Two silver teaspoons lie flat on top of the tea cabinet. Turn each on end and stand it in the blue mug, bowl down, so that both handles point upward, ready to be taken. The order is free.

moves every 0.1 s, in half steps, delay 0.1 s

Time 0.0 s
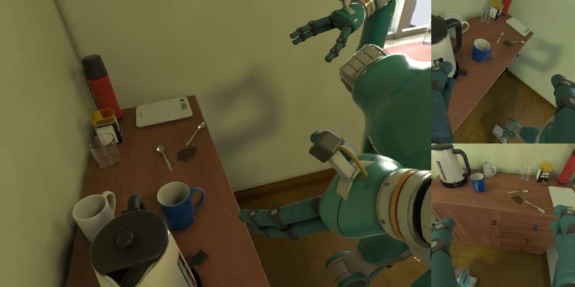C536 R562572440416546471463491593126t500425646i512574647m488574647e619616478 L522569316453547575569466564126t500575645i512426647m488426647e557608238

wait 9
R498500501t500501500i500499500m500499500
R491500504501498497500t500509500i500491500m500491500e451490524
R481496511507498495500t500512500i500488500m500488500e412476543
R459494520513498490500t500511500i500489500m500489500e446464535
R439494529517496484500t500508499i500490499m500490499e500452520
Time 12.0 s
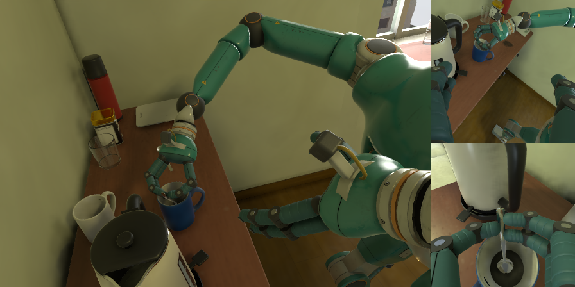C536 R466616356475549416404500529003t500489630i512508630m488507631e525562458 L522569316453547575569466564126t500575645i512426647m488426647e557608238

Rt500499500i500501500m500501500
Rt500498500i500503500m500503500
Rt500496500i500504500m500504500
Rt500494500i500507500m500508500
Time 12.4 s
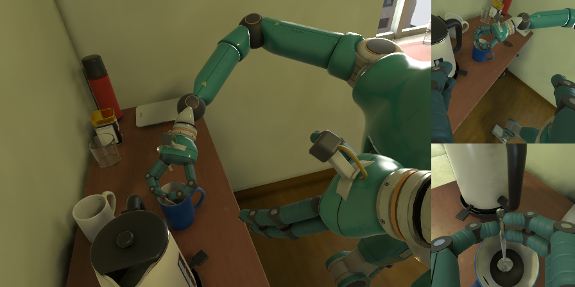C536 R466616356474548416404500529003t500488630i512508630m488508631e525562458 L522569316453547575569466564126t500575645i512426647m488426647e557608238

Rt500496500
hold
hold
hold
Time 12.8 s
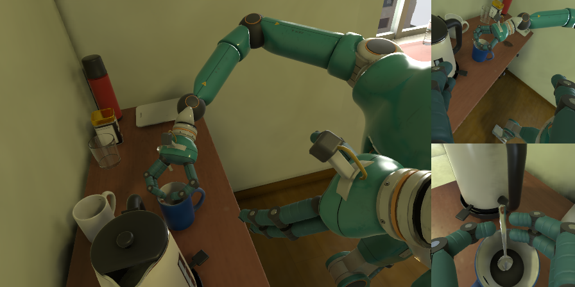C536 R466616356475549416404500529016t500482630i512516630m488516631e525562458 L522569316453547575569466564126t500575645i512426647m488426647e557608238

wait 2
R502490504t500495500i500506501m500506500
R502476510
R503456523i500505500
R504442538504498500500t500498500
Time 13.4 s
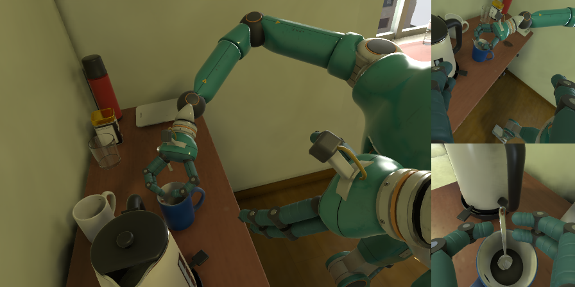C536 R466614357474548416404500529024t500479630i512520631m488520631e526561459 L522569316453547575569466564126t500575645i512426647m488426647e557608238

R498438555521494502500
R491444574539490505500m500500499
R484458588551488506500e519464504
R481478596556486504500
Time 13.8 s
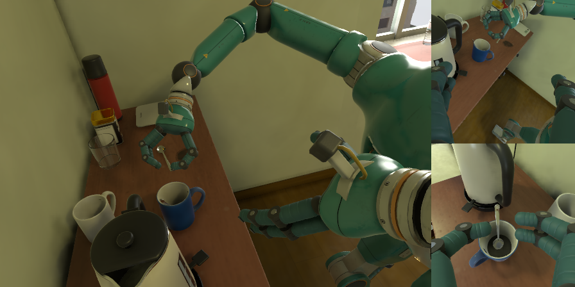C536 R466602368477560423403494524028t500477630i512522630m488522631e532552463 L522569316453547575569466564126t500575645i512426647m488426647e557608238

R477496602557484501500
R477510600555480500500
R478526597554478498500
R478542593555478495500
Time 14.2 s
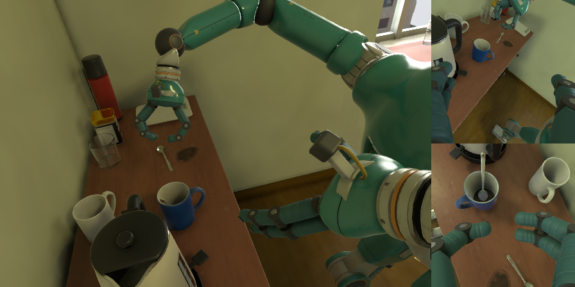C536 R462601390482585450402484508028t500477630i512522630m488522630e533547461 L522569316453547575569466564126t500575645i512426647m488426647e557608238

R477556582554478494500
R481568570553476492500
R485580555551476491500e459514448
R487586541548478490500e458524444
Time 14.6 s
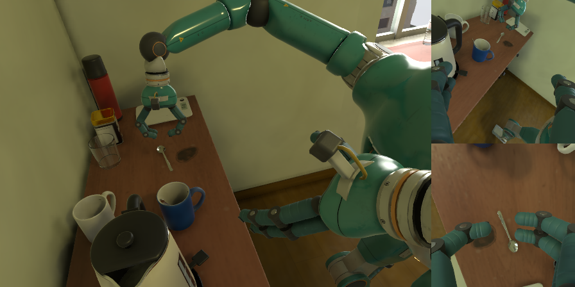C536 R457611407490597479401488489028t500477630i512522630m488522630e527546453 L522569316453548575569466564126t500575645i512426647m488426647e557608238

R493582523532484493500
R497572512516492497500
R498550505506496499500
R501532502
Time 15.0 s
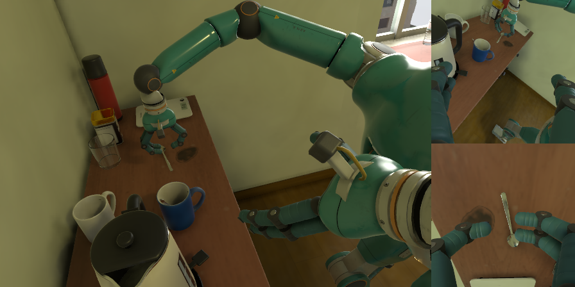C536 R455630416498600508404500473028t500477630i512522630m488522630e520551444 L522569316453548575569466564126t500575645i512426647m488426647e557608238

R500516500
hold
hold
hold
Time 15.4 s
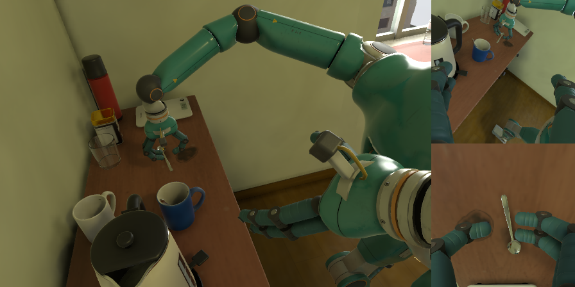C536 R455635416498600509404500472028t500477630i512522630m488522630e519553443 L522569316453547575569466564126t500575645i512426647m488426647e557608238

R497508499500502500500t500502499i500499500m500499500
R495520498500504500500t500504498i500497499m500498499
R496536500500504500500t500501500i500499500m500499500e492522497
R496546500t500502499i500498499m500498499e491536504
R498546501t500499501i500500501m500500501e492538508
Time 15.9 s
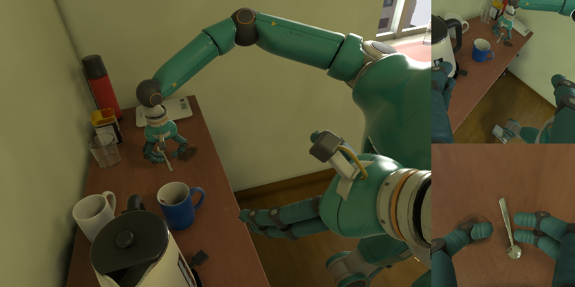C536 R454639416498600509403500474024t500480629i512520630m488520630e518555442 L522569316453547575569466564126t500575645i512426647m488426647e557608238

R500538500e496532506 Le498502501
R500524500e498522505
R500512500e500512504
Ri500501500e499508503
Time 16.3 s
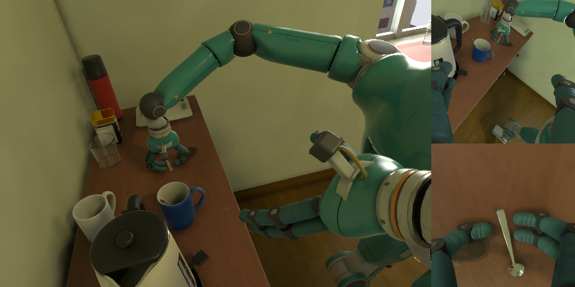C536 R454646416498600508403500475024t500479629i512520630m488520631e517562443 L522569316453547575569466564126t500575645i512426647m488426647e556608238

R503508501
Ri500502502
hold
Rt500503501i500498502m500496500
Rt500504501i500497502m500495500
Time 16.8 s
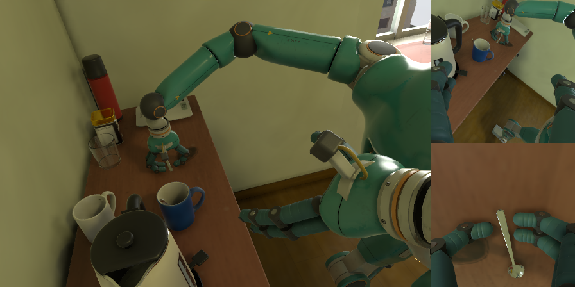C536 R454647416497600508403499475024t500479629i512520629m488521631e517563444 L522569316453547575569466564126t500575645i512426647m488426647e556608238

Rm500495500
Rt500503500i500496501m500495500
Rt500503500i500496501m500495500
Ri500496501m500495500
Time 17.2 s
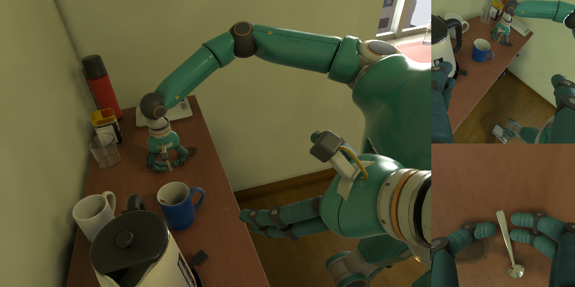C536 R454647416497600508403499475016t500483629i512517629m488515631e517563444 L522569316453547575569466564126t500575645i512426647m488426647e556608238

Rt500503501i500497502m500495500
Rt500503501i500497502m500495500
Rt500503501i500497502m500495500
Rt500501500i500496501m500500499
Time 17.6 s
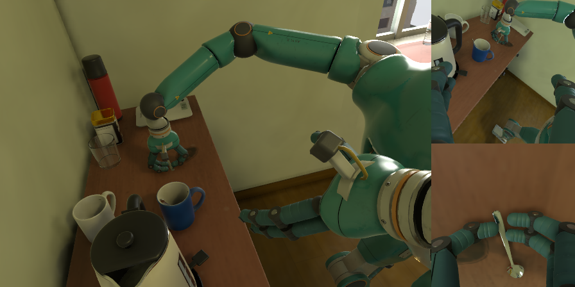C536 R454647416497600508403499475008t500486629i512513630m488510631e517563444 L522569316453547575569466564126t500575645i512426647m488426647e556608238

Rt500498500i500496501
Ri500496501
Ri500496501
hold
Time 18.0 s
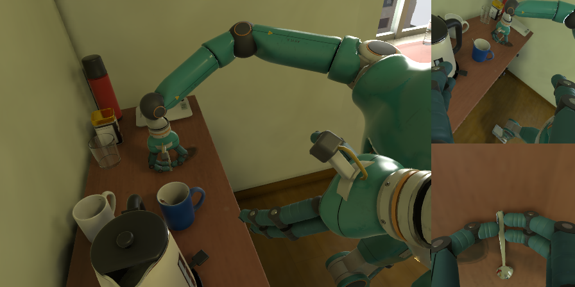C536 R454647415497600508403499475005t500487629i512509629m488509630e517563444 L522569316453547575569466564126t500575645i512426647m488426647e556608238

Rt500501500i500501501
Rt500503499i500501500m500498499
Rt500505498i500499500m500497499
Rt500505498i500497499m500496498
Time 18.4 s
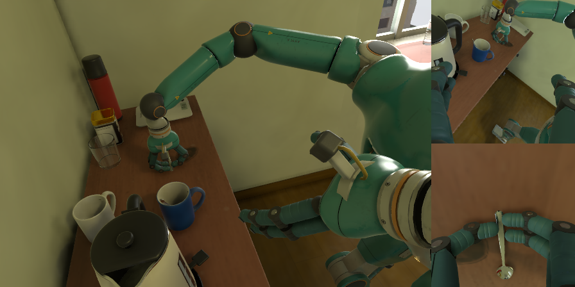C536 R454647416497600508403499475005t500487629i512507629m488509630e517563444 L522569316453547575569466564126t500575645i512426647m488426647e556608238

R501504502m500497499
R501496502t500502499i500498500m500499500
R500484500
R499472498t500503499m500498499
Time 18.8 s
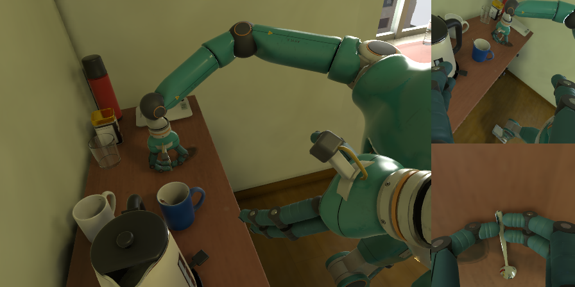C536 R454646416498600508403500475003t500488629i512507629m488508630e517563444 L522569316453547575569466564126t500575645i512426647m488426647e556608238

R502466499i500497499
R502462499
R500462500t500503499i500496498m500498500
R500476500t500503499i500495498
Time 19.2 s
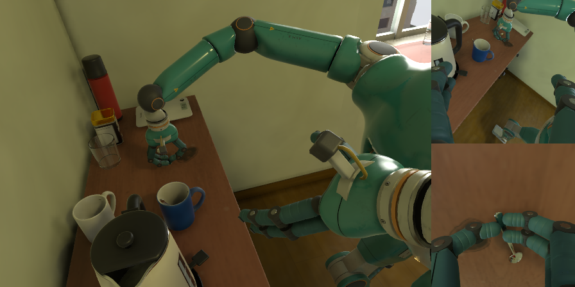C536 R454641416497600508403500475002t500489629i512508630m488507629e518560445 L522569316453547575569466564126t500575645i512426647m488426647e556608238

hold
Rt500503498
hold
R500502500i500494496
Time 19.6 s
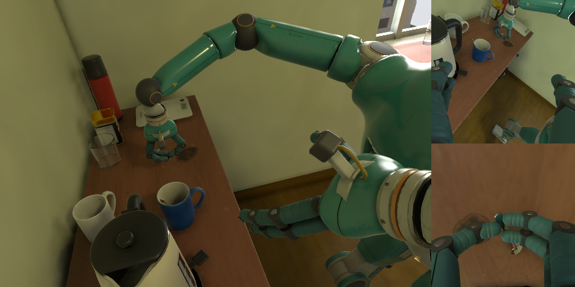C536 R454637416498600508403500475000t500489629i512508631m488505629e518558445 L522569316453547575569466564126t500575645i512426647m488426647e556608238

R500512500t500501500i500495497m500501500
R500524500i500496497
R500532500
R500534500
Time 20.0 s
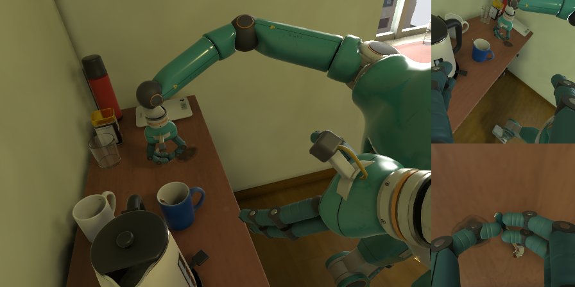C536 R454638416498600509403500475000t500489629i512508631m488505629e518559444 L522569316453547575569466564126t500575645i512426647m488426647e556608238

R500528500t500501500
R500520500i500497498
R500512500t500501500i500499500
R500504500t500499499i500502501m500501500
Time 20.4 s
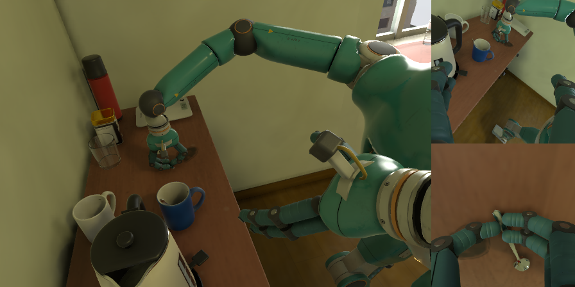C536 R454645416498600509403500475000t500489630i512506630m488506629e517561443 L522569316453547575569466564126t500575645i512426647m488426647e556608238

Rt500498499i500504501m500503500
Rt500496500i500505501m500504501
Rt500494500i500508500m500507501
Rt500492500i500511500m500511501
